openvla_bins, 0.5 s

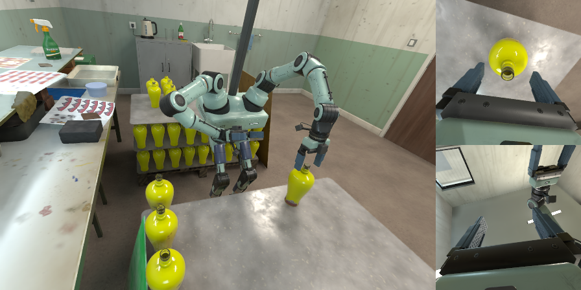R 146 -39 861, 59 4 -80, 80 -10 59, 94. L 369 81 839, -8 87 48, 92 -11 36, 94. Camera 544, 11 -84 -54

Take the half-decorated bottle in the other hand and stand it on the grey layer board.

128 128 128 128 128 128 255 126 80 115 128 128 128 255
